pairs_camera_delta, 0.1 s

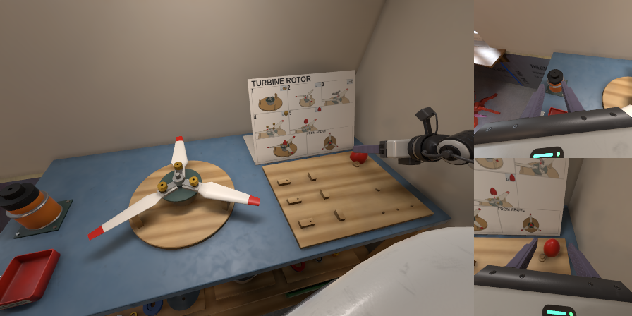R 458 -33 652, -6 -4 100, 100 -6 6, 79. L -490 72 321, -43 9 90, 82 -38 43, 43. Base. Head -28 42. Camera 493, 0 -74 -67

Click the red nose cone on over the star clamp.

R: position x=-1 y=+8 z=+22 | L: position x=+0 y=+0 z=+0 | base forward=+0 left=+0 turn_left=+0.0
